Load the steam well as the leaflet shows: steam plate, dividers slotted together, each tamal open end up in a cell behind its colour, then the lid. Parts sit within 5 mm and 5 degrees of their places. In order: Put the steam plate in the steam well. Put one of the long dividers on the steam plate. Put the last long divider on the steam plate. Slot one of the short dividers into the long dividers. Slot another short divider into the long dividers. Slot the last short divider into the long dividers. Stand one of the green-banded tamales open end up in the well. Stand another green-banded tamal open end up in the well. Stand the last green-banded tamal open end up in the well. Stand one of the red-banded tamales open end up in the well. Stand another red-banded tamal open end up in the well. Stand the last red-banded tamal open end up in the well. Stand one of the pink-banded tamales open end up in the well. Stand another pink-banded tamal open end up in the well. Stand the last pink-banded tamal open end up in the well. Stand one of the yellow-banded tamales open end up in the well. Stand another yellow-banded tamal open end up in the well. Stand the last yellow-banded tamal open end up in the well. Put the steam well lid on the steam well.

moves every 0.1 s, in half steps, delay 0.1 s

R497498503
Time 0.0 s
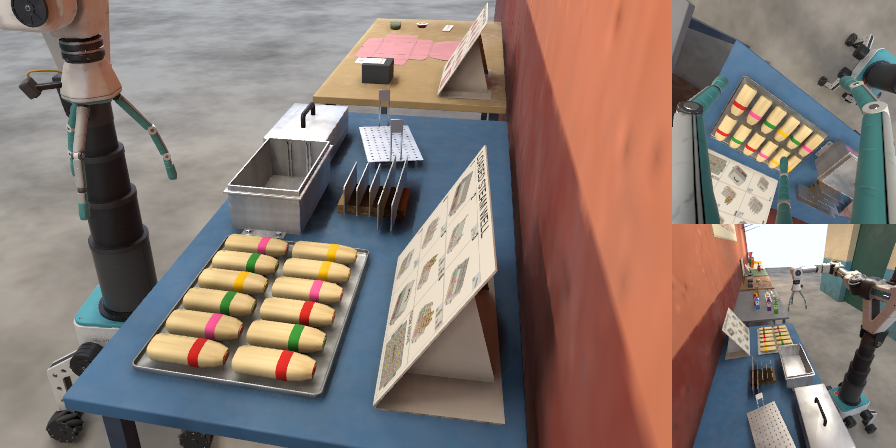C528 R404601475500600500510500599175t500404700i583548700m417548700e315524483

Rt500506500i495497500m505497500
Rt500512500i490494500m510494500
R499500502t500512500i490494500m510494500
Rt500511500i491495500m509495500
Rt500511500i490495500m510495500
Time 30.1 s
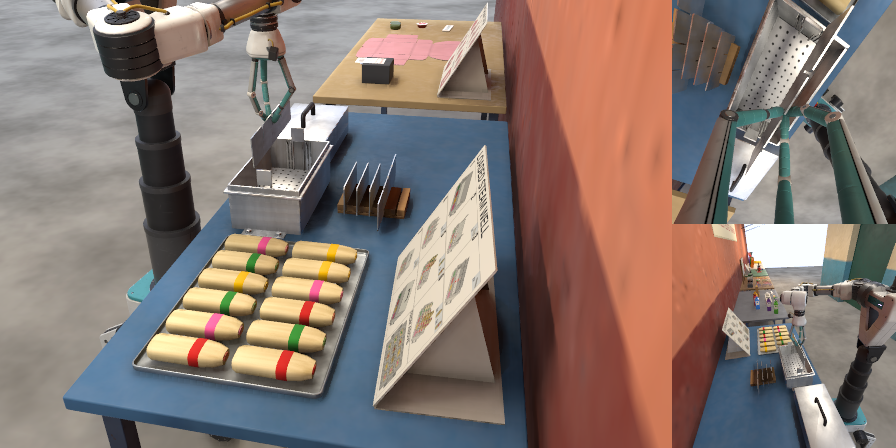C528 R456617590500600503402499522000t500494699i504503699m496503699e407556515

hold
hold
hold
R499496504
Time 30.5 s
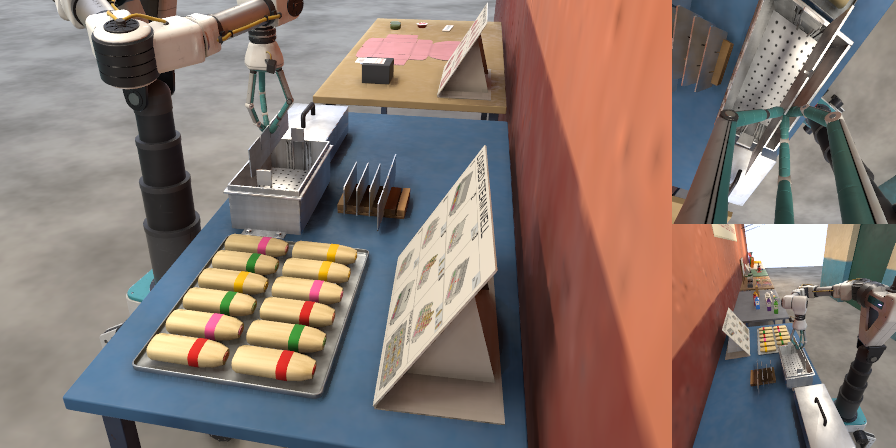C528 R456620590499600503403499522000t500494699i504503699m496503699e406557515

hold
R499504504
R500516506499500502500
R500526506497500503500
R500526503
R500524500
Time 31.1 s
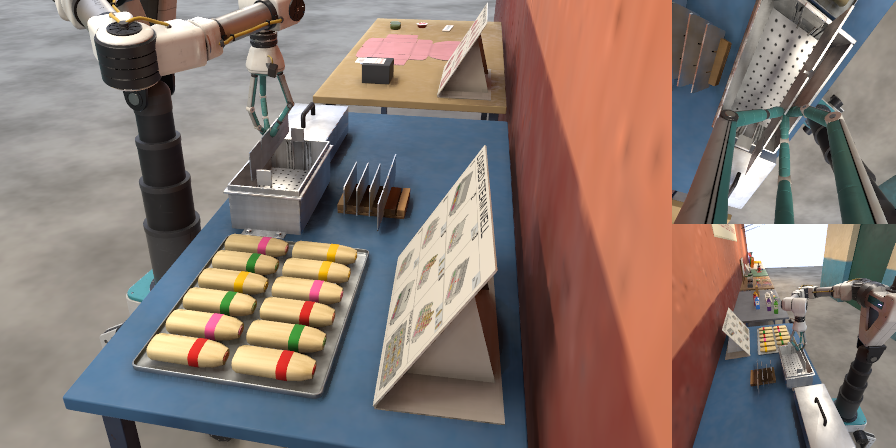C528 R456623590498600503403498522000t500494699i504503699m496503699e407558516

R498520499
R497520500498500499500
R499520502
R499520504496500499500
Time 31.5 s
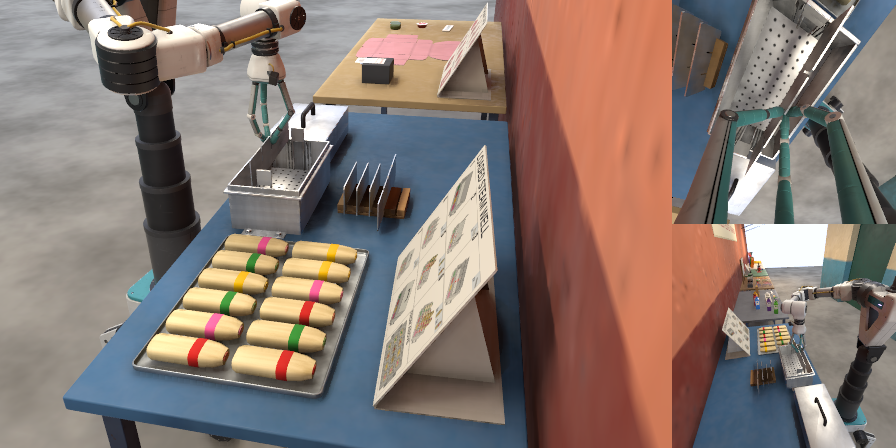C528 R456627589498600502403498522000t500494699i504503699m496503699e407560516

R499522507494500500500
R499528507
R500536506496500502500
R499544504
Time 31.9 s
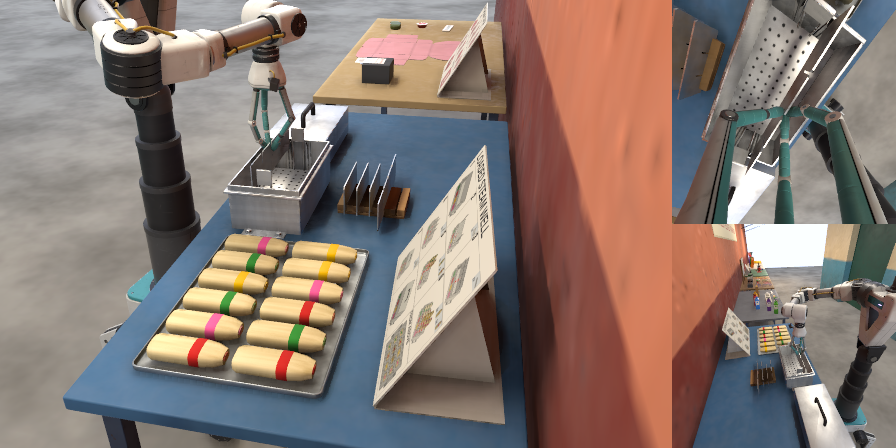C528 R456632590498600500403498522000t500494699i504503699m496503699e408562517

R500550503
R497552503
R497548503
R497540503
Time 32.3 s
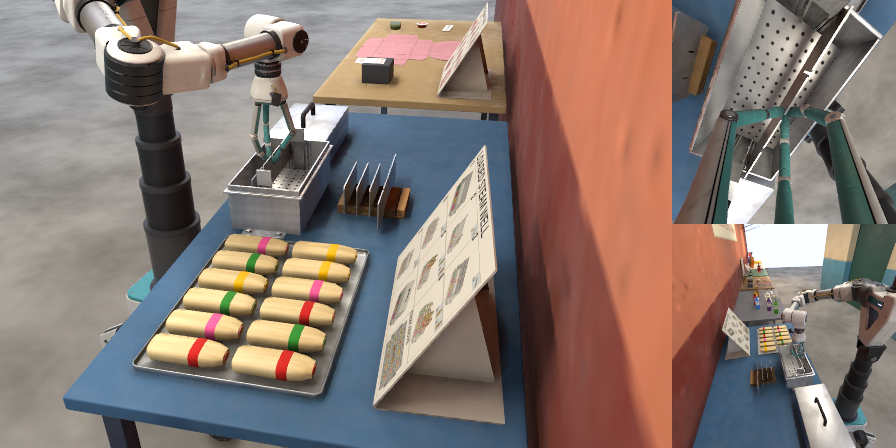C528 R456641590497600499403497522000t500493699i504503699m496503699e408566518

R500526503
R500516503
hold
hold
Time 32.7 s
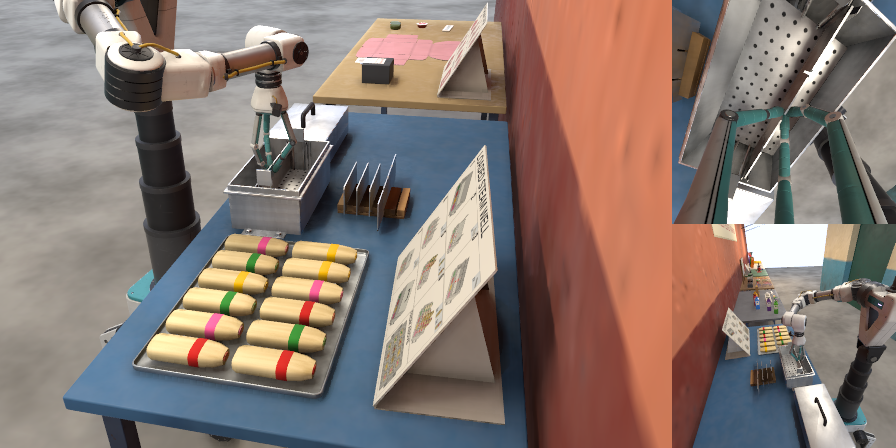C528 R456646590497600499403497522000t500493699i504503699m496503699e407568519

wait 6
Rt500508497i490494496m510494496
Rt500499500i500500501m500500501
Ri501500500m499500500
R500496503t500499500i501500499m499500499
Rt500499500i501500499m498501499
R500494503t500498500i502501500m498501500
R499482502t500492500i509504500m492504500
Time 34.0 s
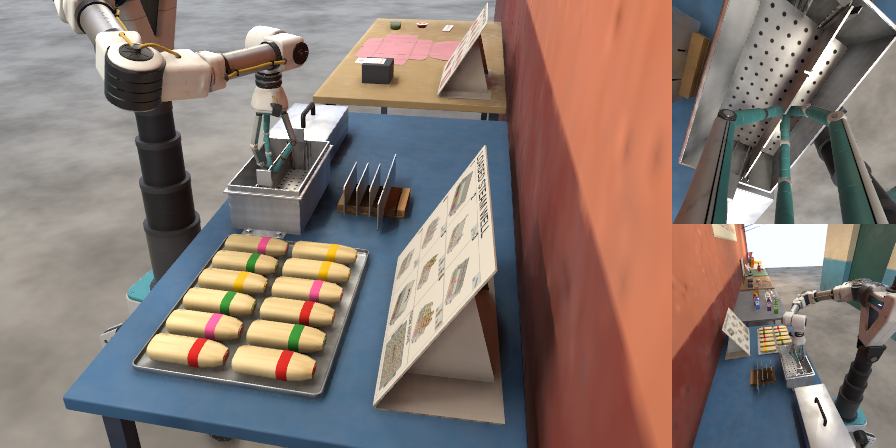C528 R456645590497600499403498522004t500491699i506505699m494505699e407568519

R500468503t500494500i510504500e501480496
R503456503t500496500i506502500m495502500
R512452502i501500500
R541456498
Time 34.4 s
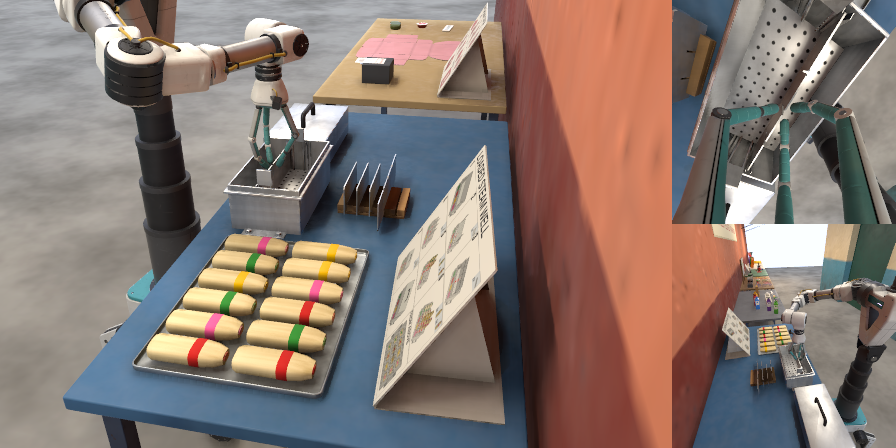C528 R457641590498600499403498522020t500484699i515509700m486509699e408566518

R576462494
R608472490i499500500
R627480487500500497500
R634486488
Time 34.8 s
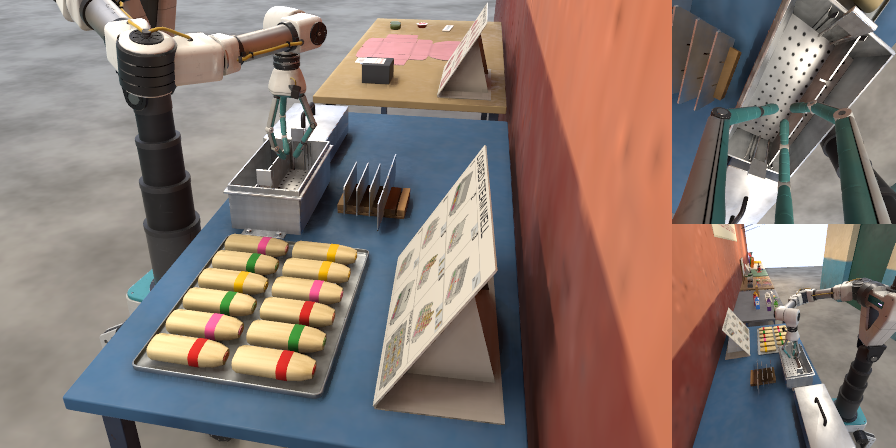C528 R470635588497600499403497522020t500484699i514508699m486509699e413563521

R637492488
R638496486500498497500
R638502486
R638506486
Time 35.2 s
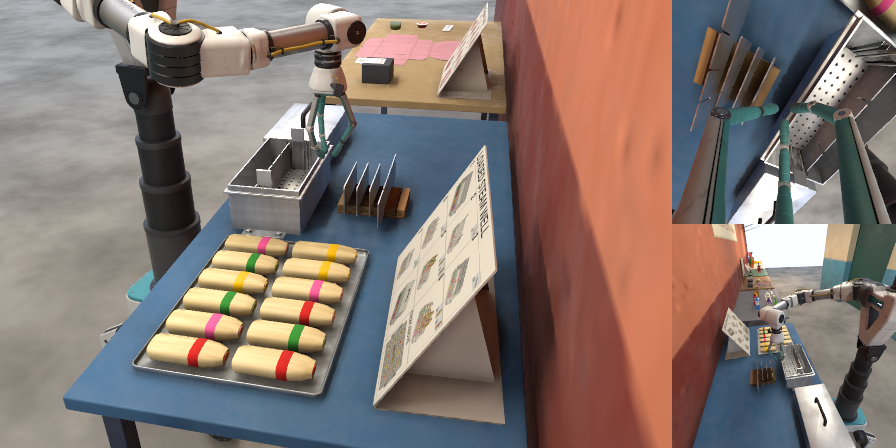C528 R493634586497600500402498522020t500484699i514508699m486508699e424561529

R635512487500500494500
R628522489
R615532488500500494500
R586536492
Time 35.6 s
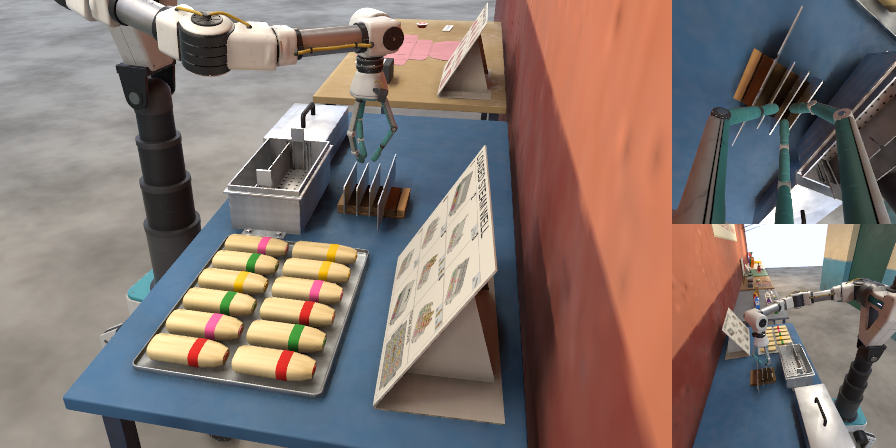C528 R518637583498600500402498522020t500484699i514508699m486508699e438560545

R552536495
R523524498
R506512500
hold
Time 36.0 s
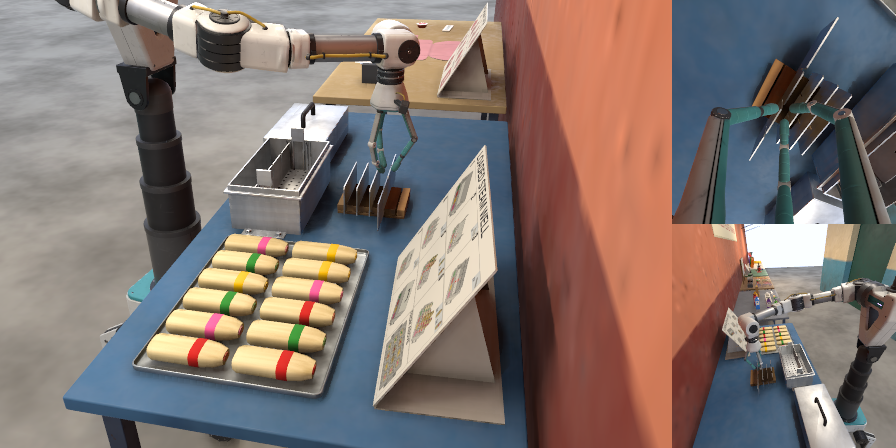C528 R525642582499600500402499522020t500484699i514508699m486508699e441561551

hold
hold
R497508503
R496520502
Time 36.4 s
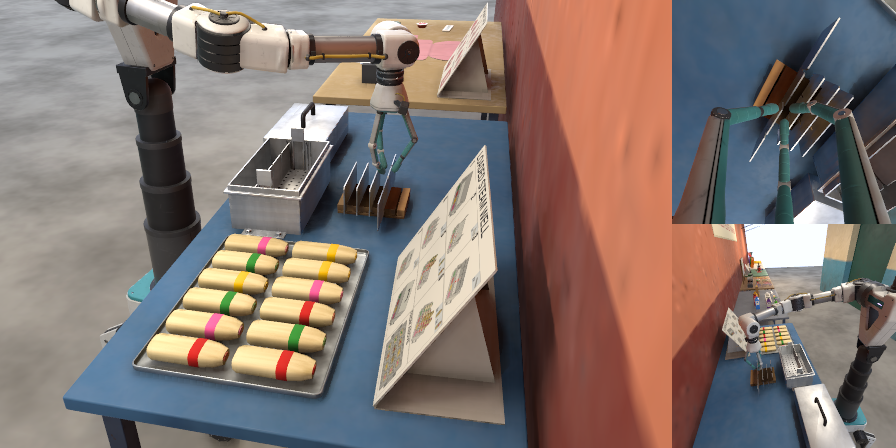C528 R525642582500600500402500522020t500484699i514508699m486508699e441561551

R497534500
R497540500500502500500
R499536502
R497526503
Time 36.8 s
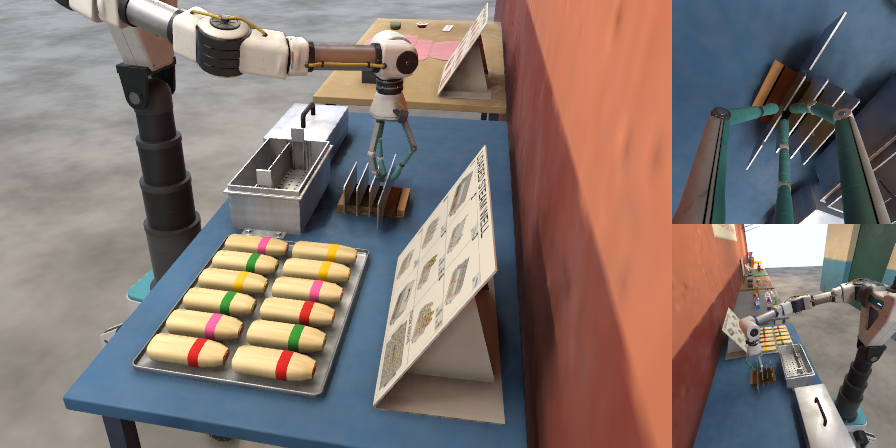C528 R525648581500600500402500522020t500484699i514508699m486508699e441563552

R497514503
hold
hold
Rt500502500i498499500m502499500
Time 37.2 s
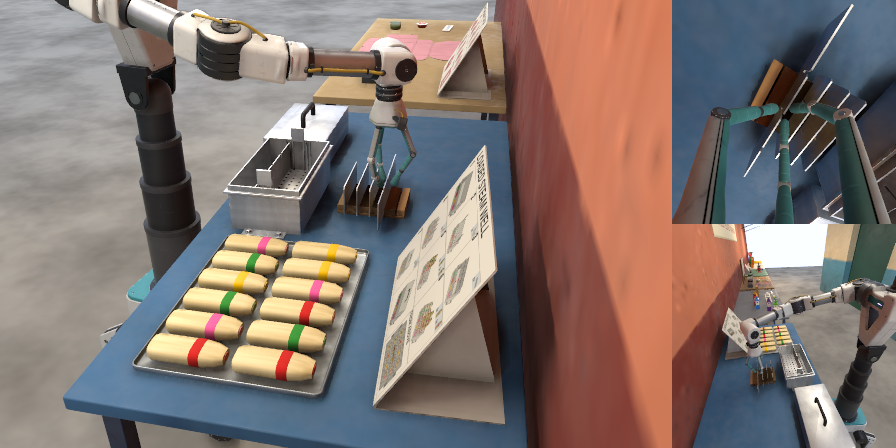C528 R524651582500600500403500522020t500484699i514508699m486508699e441565553

Rt500504500i496497500m503497500
Rt500504500m503497500
Rt500504500i496497500m504498500
Rt500504500i496498500m504498500
Rt500504500i496498500m504498500
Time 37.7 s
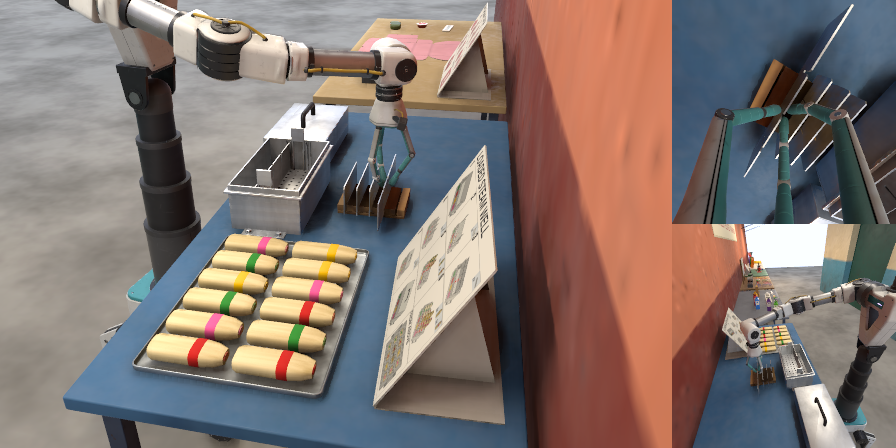C528 R524651582500600500403500522008t500489699i509505699m491505699e441565552

Rt500504500i496498500m504498500
Rt500499500i496497500m504498500
Rt500499500i500499500m504497500
Rt500505498i496497498m503497498
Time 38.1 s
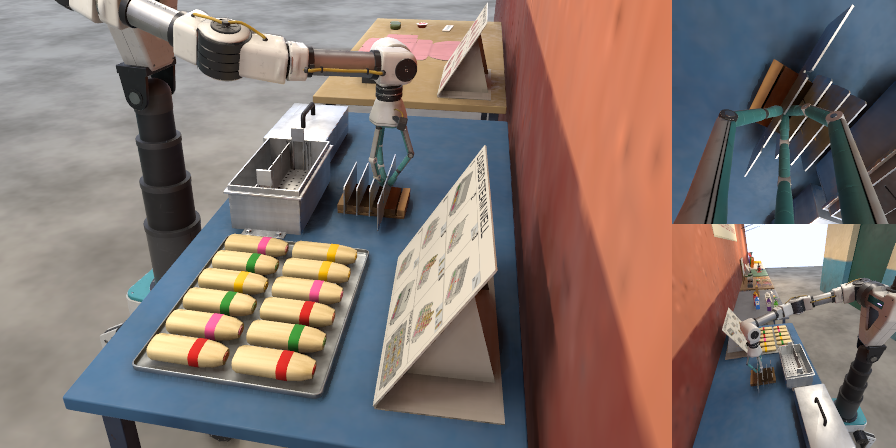C528 R524651582500600500403500522003t500491700i506504700m494504700e441565552

Rt500512496i488493494m511493494
Rt500517493i480489490m518489490
Rt500517494i479488490m520488490
Rm519488491
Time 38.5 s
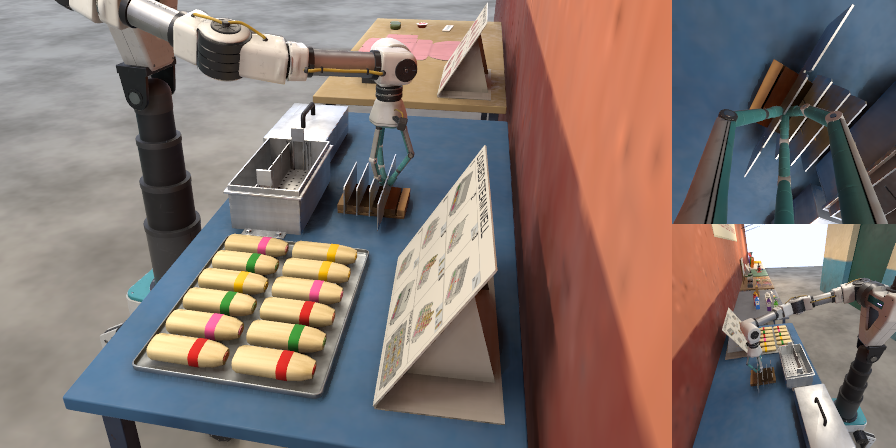C528 R524651581500600500403500522000t500493699i505503699m496503699e441565553

Rt500516494
hold
hold
R499480502
R499462502
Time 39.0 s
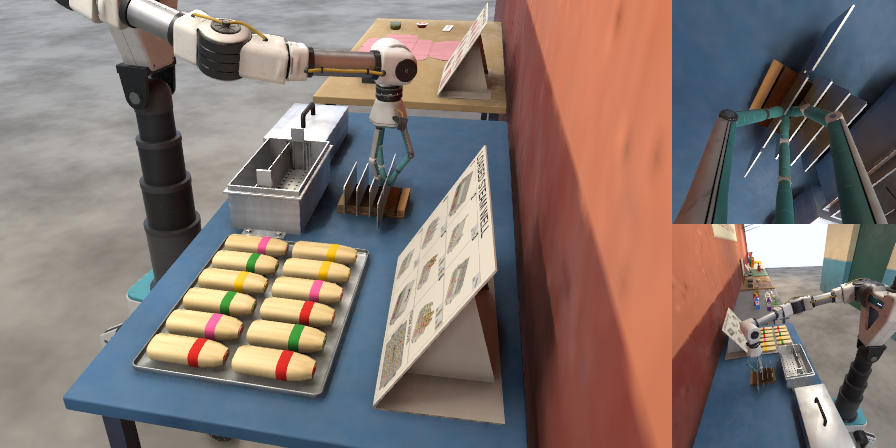C528 R524651582500600500403500522000t500493699i504503699m496503699e441565553

R496426502
R486398504
R462382507
R435382508
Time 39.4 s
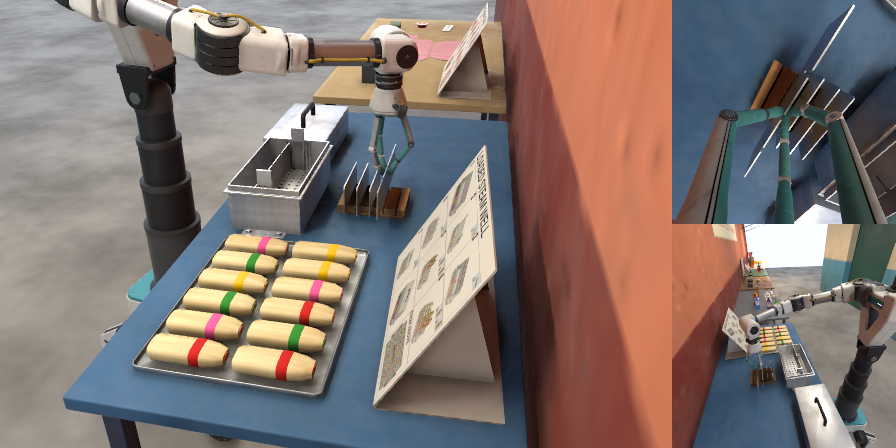C528 R524642581500600500403500522000t500493699i504503699m496503699e440561550

R407398510502500501500
R390412511
R376428513
R369440515
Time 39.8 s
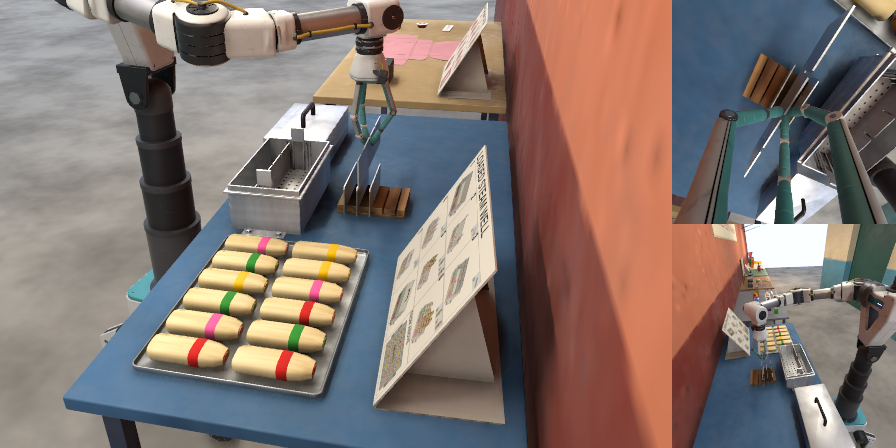C528 R511624583501600500403501522000t500493699i504503699m496503699e434554538

R364452515503500503500
R362462516
R362470516
R371476516
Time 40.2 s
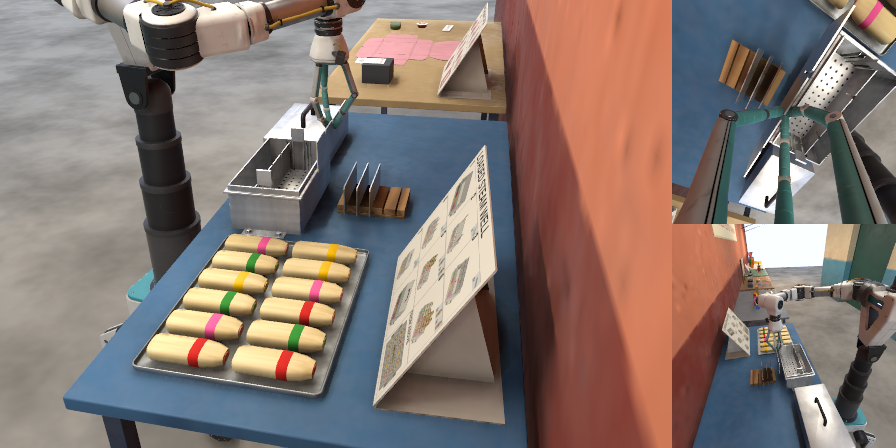C528 R490615585501600501403501522000t500493699i504503699m496503699e422553525

R393482514
R424490512
R458494509503498503500
hold
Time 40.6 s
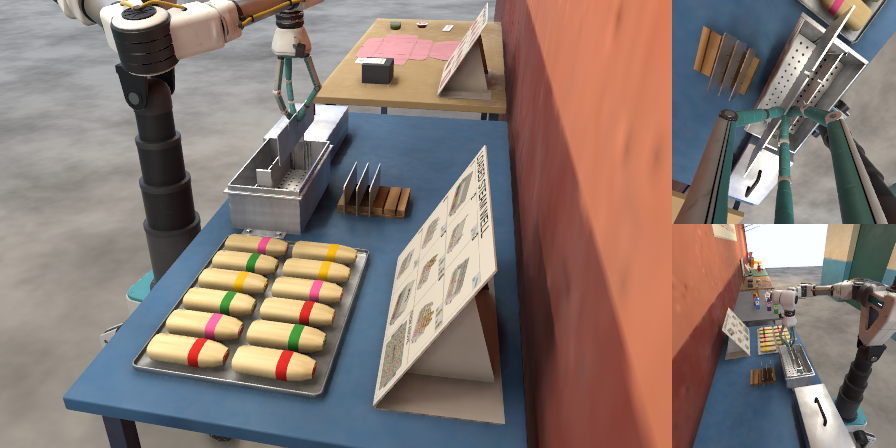C528 R471612586501600502403501522000t500493699i504503699m496503699e414553519

R495498503502500501500
hold
hold
hold
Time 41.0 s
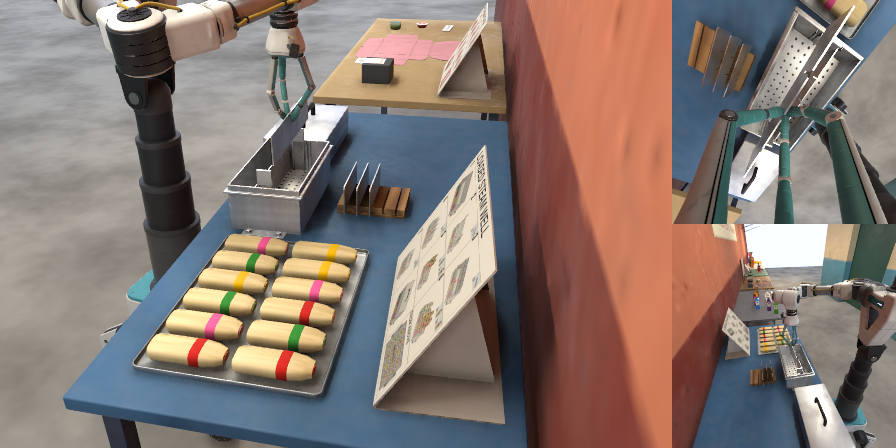C528 R468612587500600503402500522000t500493699i504503699m496503699e412553518

R499504502
R499514502
R499530502
R500542503499498502500
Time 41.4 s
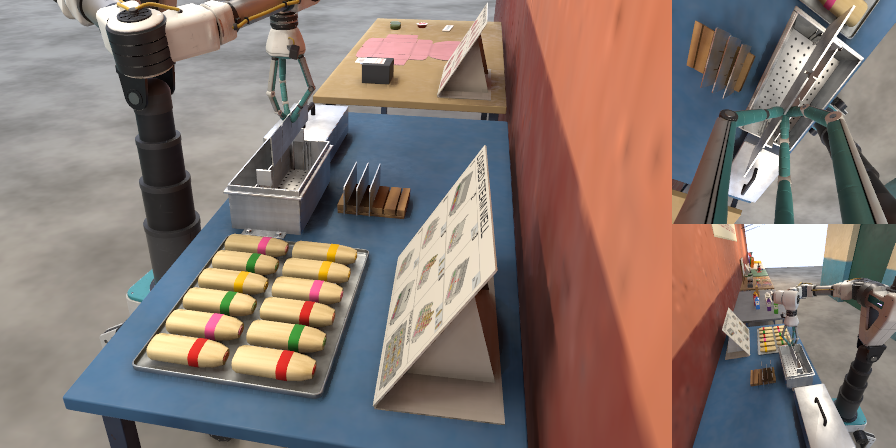C528 R468613587500600503402500522000t500493699i504503699m496503699e412554518

R500550503
R502548501
R498540499
R497532497
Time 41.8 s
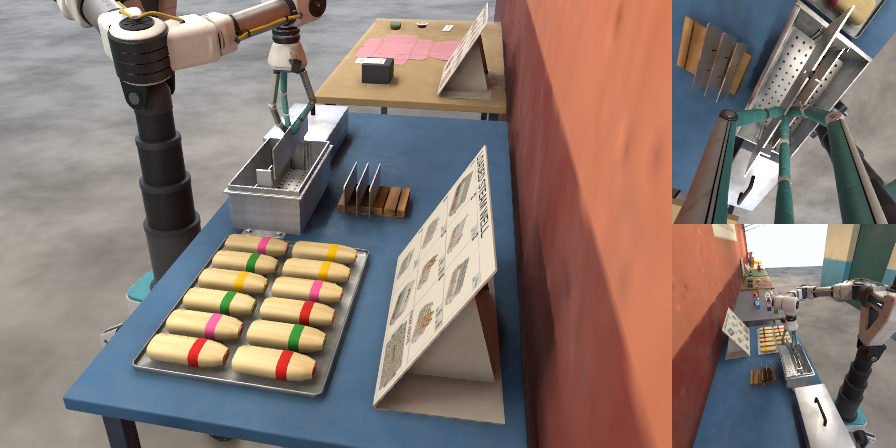C528 R469622587499600502402499521000t500493699i504503699m496503699e412558518

R497524497
R497520500
R499520502
R499520504497500500500
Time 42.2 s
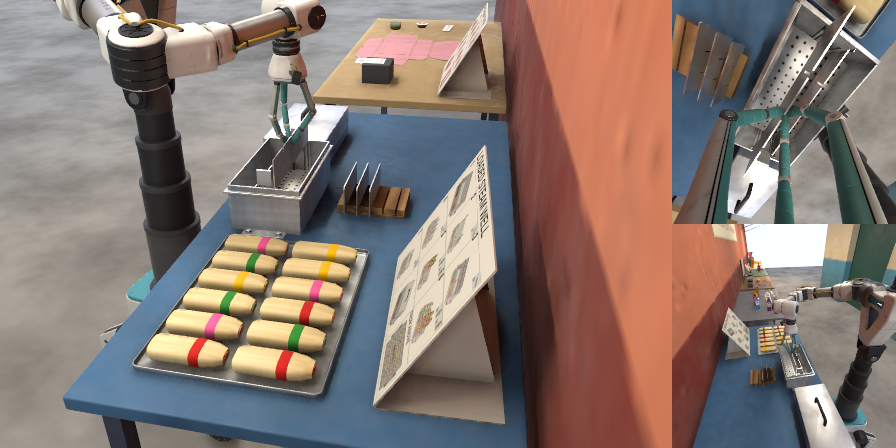C528 R469626586499600502402499521000t500493699i504503699m496503699e411560518

R500524503494500500500
R499526502
R499534502494500500500
R498540499
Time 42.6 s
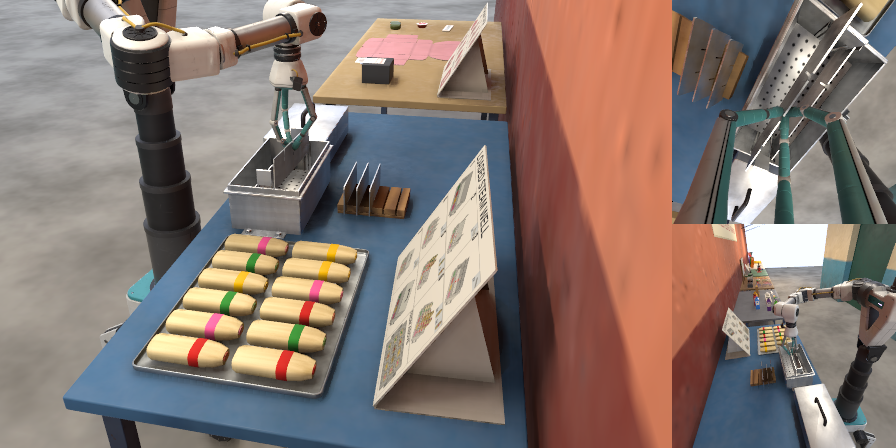C528 R469630587499600501402499521000t500493699i503503699m496503699e412561519

R497550497
R495562496m519488490
R497566497
R497558497
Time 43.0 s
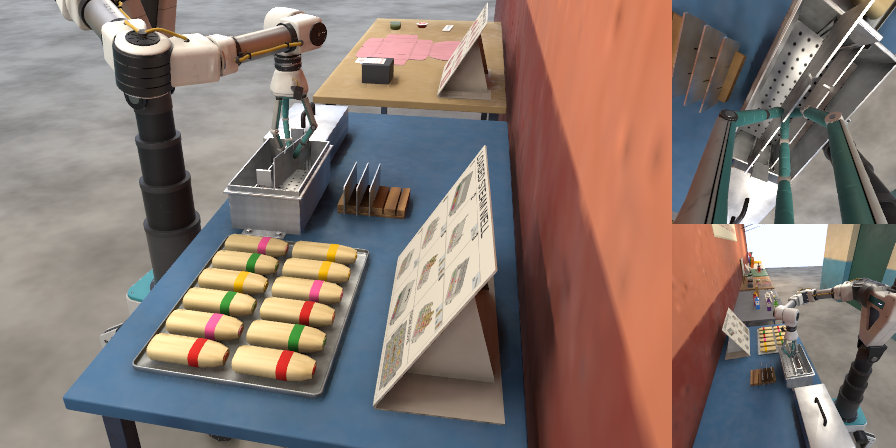C528 R469637587499600499402499521000t500494698i503504699m496503699e411564520

R497546500
R497534500
hold
hold
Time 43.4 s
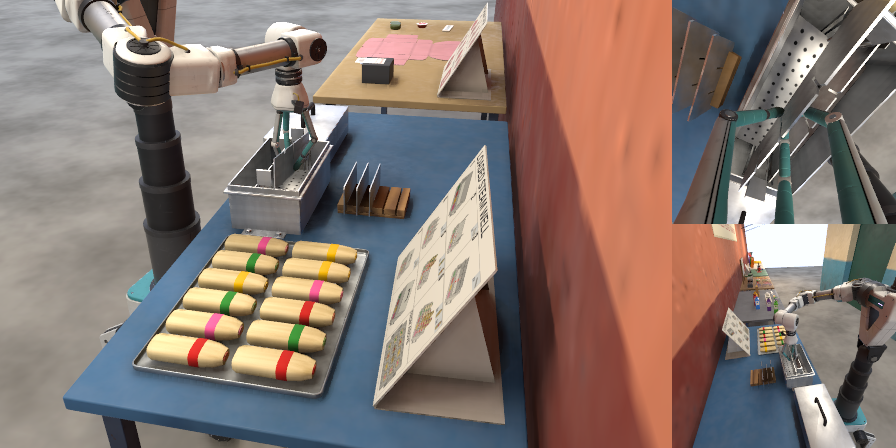C528 R469643586499600499402500521000t500494698i503504699m496504699e411567521

hold
R497506503
R497502503t500511496i486490493m514491493
R497500503t500504499i495497498m505497498
R497498503499500502500t500499500i501500500m499500500
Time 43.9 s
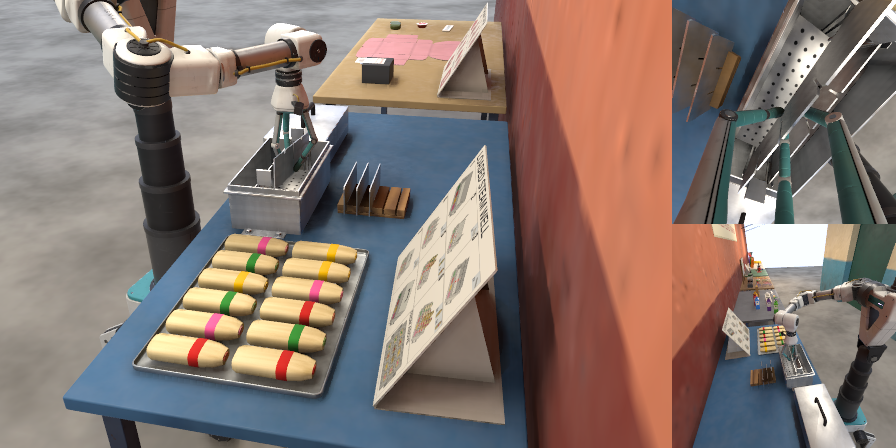C528 R469644586499600499402500521000t500494698i503504699m496504699e411567521

Rt500499500i501500500m499500500
Rt500499500i501500500m499500500
Rt500498500i502501500m499501500
R497496503t500495500i505502500m496502500
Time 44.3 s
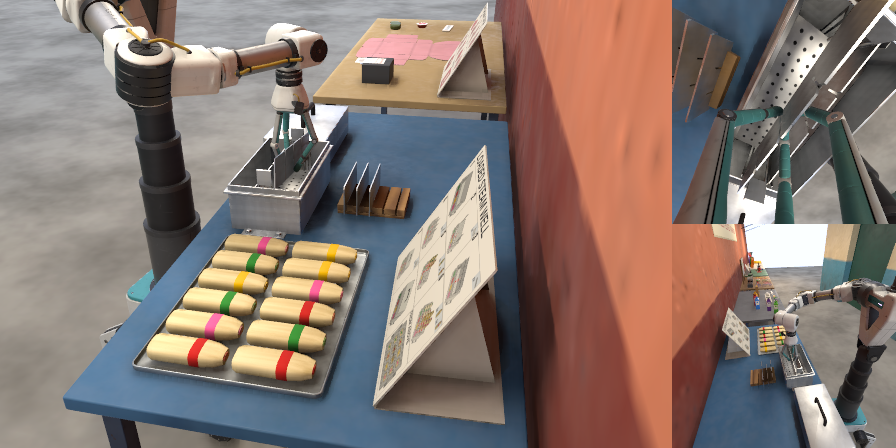C528 R469644586499600499402499521003t500492699i505505699m494505699e411567521

R497492503t500494500i506502500m495502500
R499486504497500500500t500497501
R500478506493500502500i503500500
R501470508489500501500m499500500
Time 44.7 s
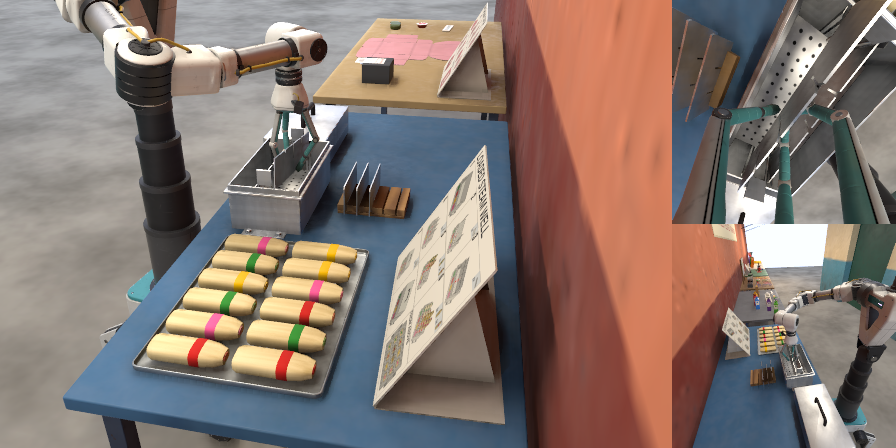C528 R468643586499600498402499521014t500486699i511507699m489507699e411567521

R499462510486502501500
R500460513486502501500t500499500
R500458513486500501500
R499462510487500502500e530472515
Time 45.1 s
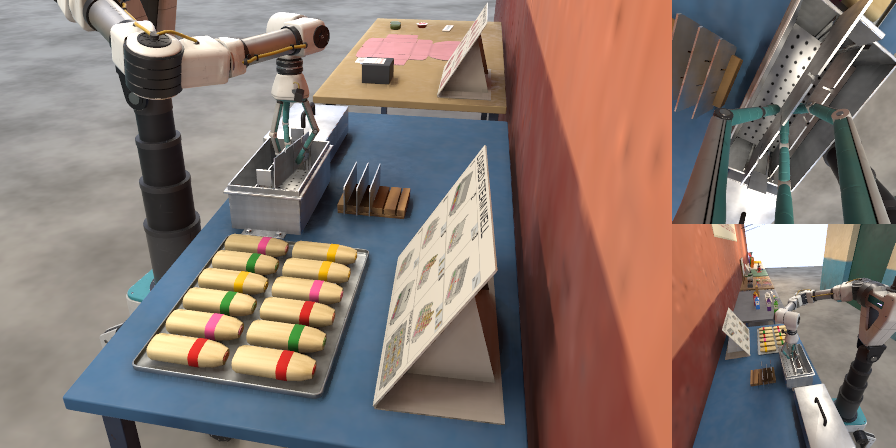C528 R469637587498600491402500522016t500486699i512507699m488507699e417563524

R501468508489500501500
R500476506492500501500
hold
hold
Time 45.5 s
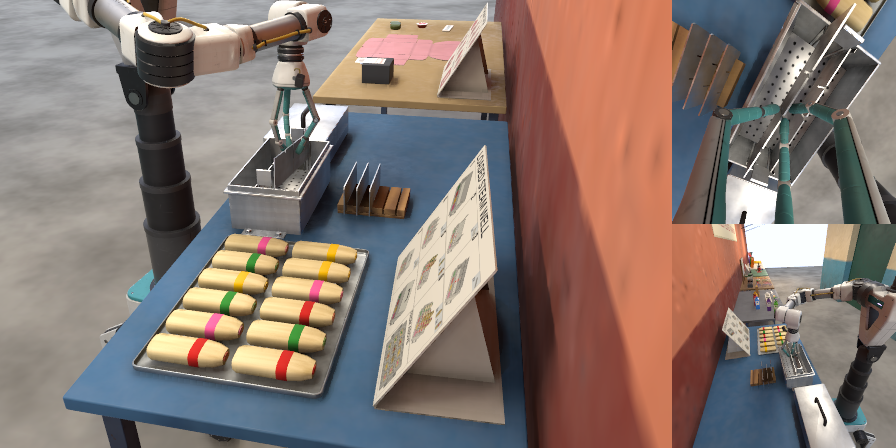C528 R469632588497599485402501522016t500485699i512507699m488507699e420560526

hold
hold
Rt500505500i496498500m503497500
hold
Rt500505500i496498500m504498500
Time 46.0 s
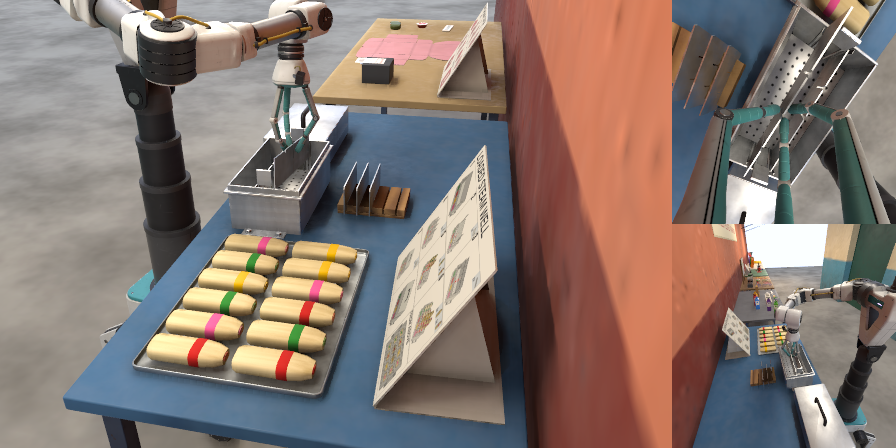C528 R469632588497599484402501522009t500489699i509506699m490505699e421559526

Rt500505500i496498500m504498500
Rt500505500i496498500m504498500
Rt500500499i496497500m500499500
Ri495496500m499500500
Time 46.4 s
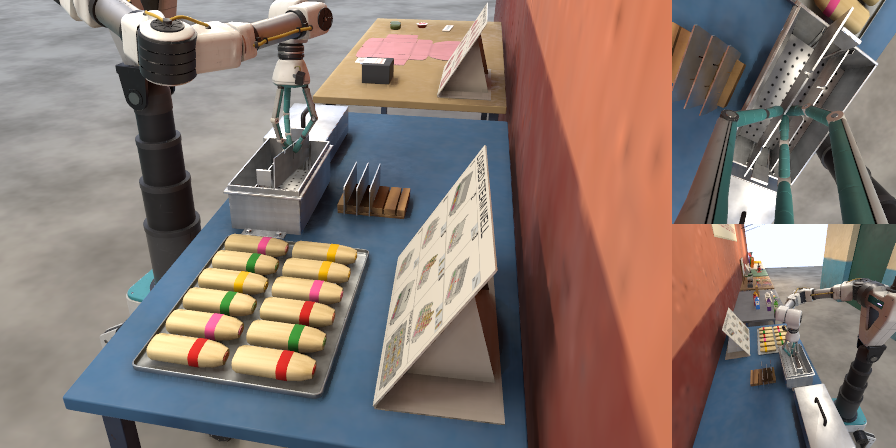C528 R469632588497599484402501522003t500492700i506504700m493505700e421559526

Rt500508497i494495497m507495497
Rt500515496i487491493m515491494
Rt500519493i481488489m521488490
hold
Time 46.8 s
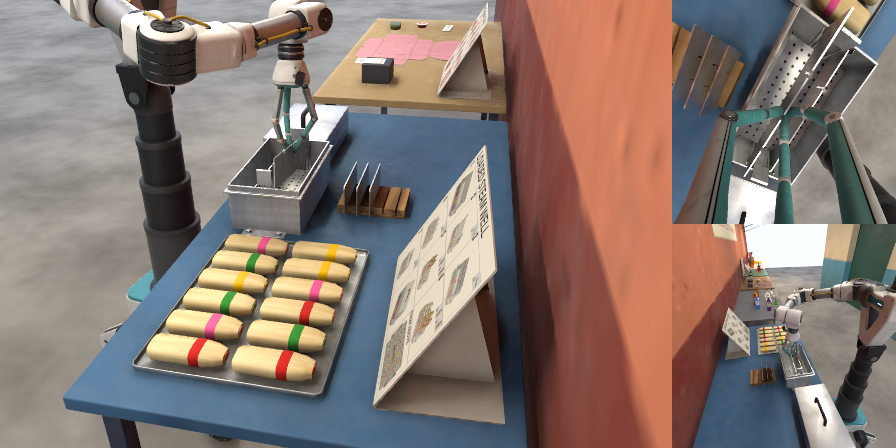C528 R469632588497599484402501522000t500494699i504504699m495504699e421559526

hold
hold
Rt500516494
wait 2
R499494502502500501500
R497490500503500500500
R498482499507502501500
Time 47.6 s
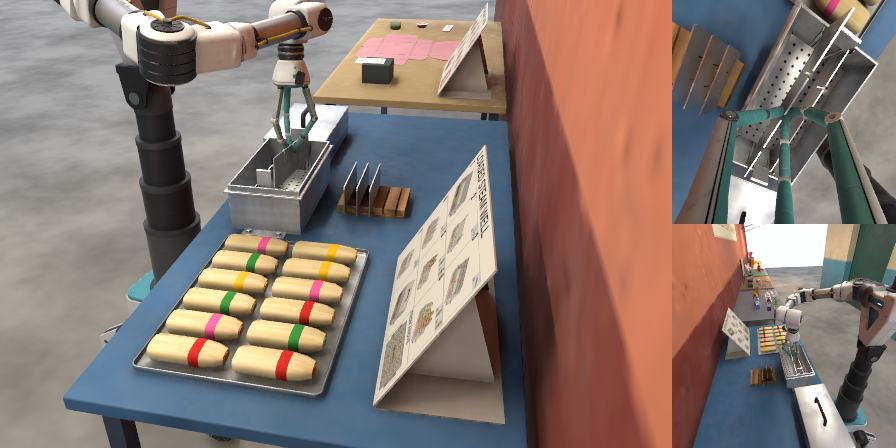C528 R469632588497599485402500521000t500494699i503504699m495504699e421559526

R498478496511502499500
R498472496514502499500
R498470493514500499500
R497466495515500497500
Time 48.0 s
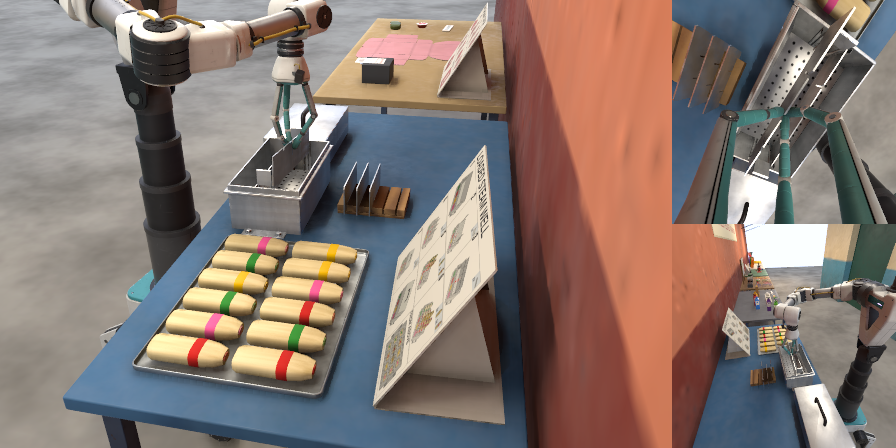C528 R469629587497599490403499522000t500494699i503504699m495504699e418559523

R497464495515500497500
R497464497514500496500
R498466499513500498500
R499472502510500498500
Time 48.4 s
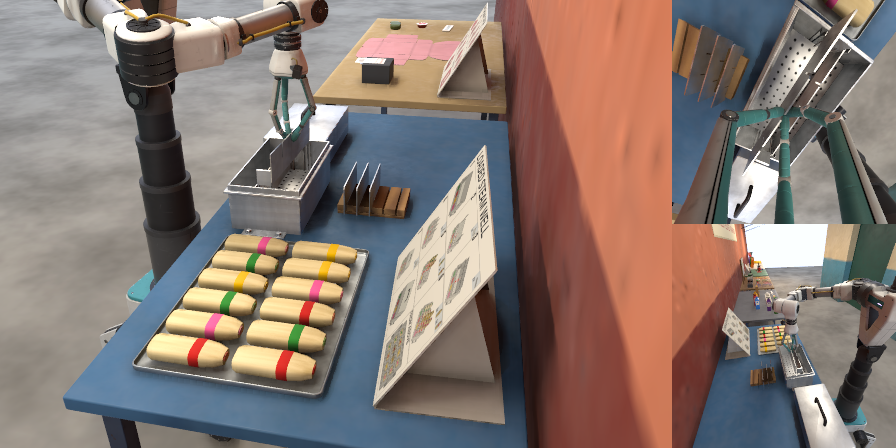C528 R469624586499600499403499522000t500494699i503504699m495504699e413558519

R500480503i482488491
R499488504503500500500
R499492504
hold
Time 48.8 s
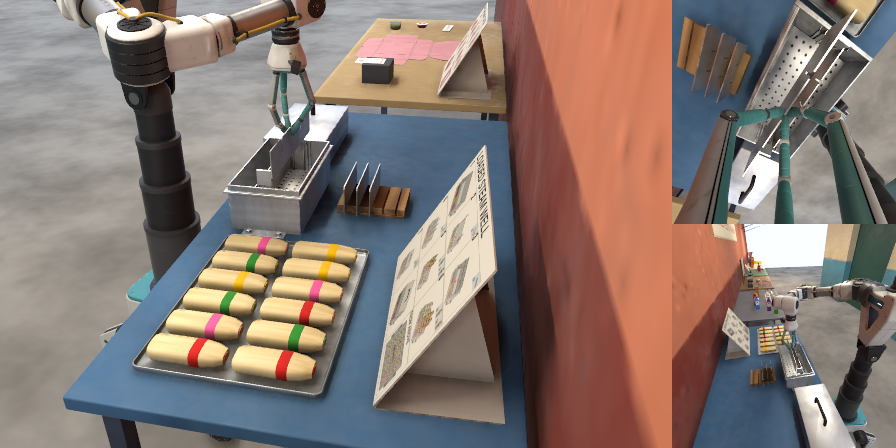C528 R469620586499600503402499522000t500494699i503504699m495504699e411557518

hold
hold
R500502503
R500506503501498498500
R499516502501496498500
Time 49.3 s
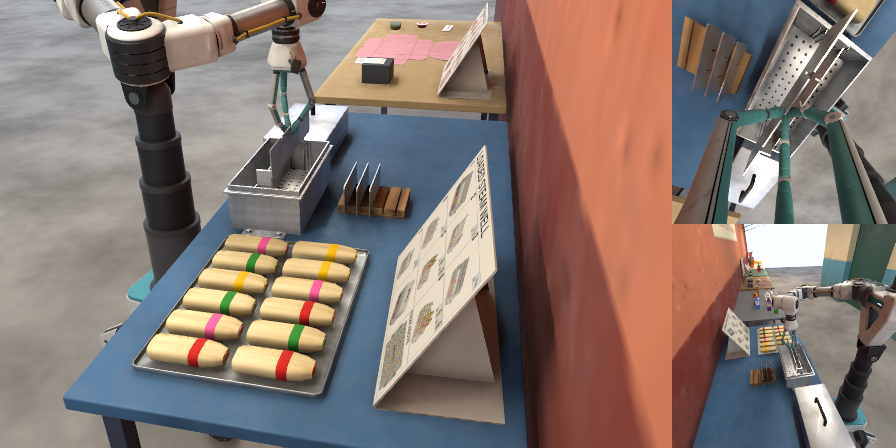C528 R469620587499600504402499522000t500494699i503504699m495504699e411557518

R497522503
R497524500500496497500
R497522500
R498520499
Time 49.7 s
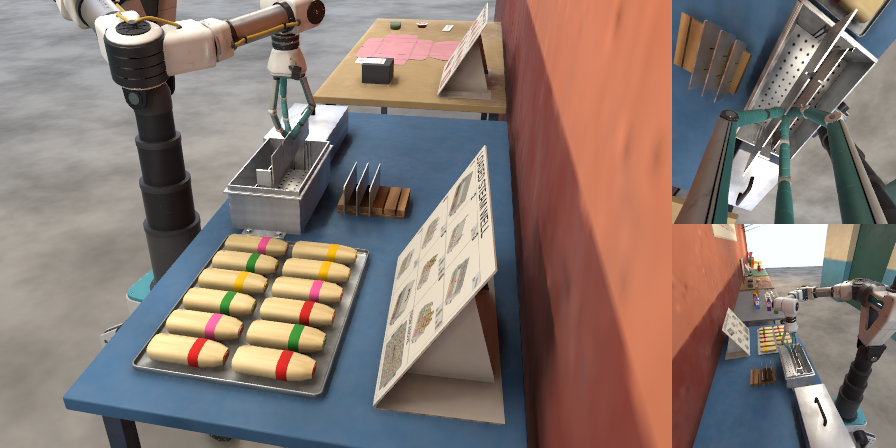C528 R469624586500600504402499520000t500494699i503504699m495504699e410559517

R497520497
R497520500
R499520502497500500500
R500522506
